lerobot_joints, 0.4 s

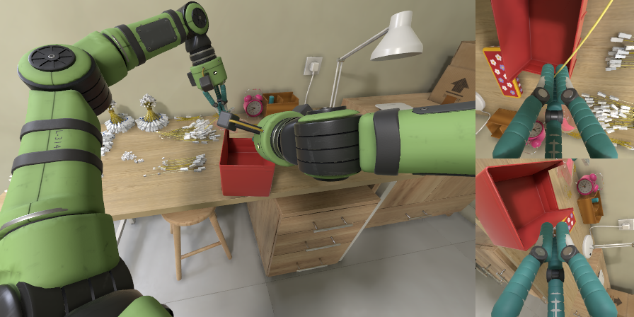R joints 135 2 -108 107 -122 36 -6, 448 220 979, 58 66 -47, 20 44 87, 6. L joints -43 128 50 63 130 -94 72, 520 375 960, 12 -28 -95, -89 39 -22, 4. Torso joints 513. Camera 121 50 1196, 65 45 -61, 57 -82 0
{"right_j1.pos": 135.4, "right_j2.pos": 1.6, "right_j3.pos": -107.9, "right_j4.pos": 107.3, "right_j5.pos": -121.6, "right_j6.pos": 36.3, "right_j7.pos": -5.9, "right_grip.pos": 5, "left_j1.pos": -42.9, "left_j2.pos": 128.5, "left_j3.pos": 50.3, "left_j4.pos": 63.5, "left_j5.pos": 130.3, "left_j6.pos": -93.7, "left_j7.pos": 72.1, "left_grip.pos": 4, "t1.pos": 513.0}

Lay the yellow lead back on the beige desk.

{"right_j1.pos": 131.7, "right_j2.pos": -2.2, "right_j3.pos": -109.5, "right_j4.pos": 93.2, "right_j5.pos": -95.2, "right_j6.pos": 28.4, "right_j7.pos": -26.7, "right_grip.pos": 0, "left_j1.pos": -46.2, "left_j2.pos": 131.1, "left_j3.pos": 49.5, "left_j4.pos": 55.3, "left_j5.pos": 123.0, "left_j6.pos": -96.7, "left_j7.pos": 47.2, "left_grip.pos": 0, "t1.pos": 513.0}
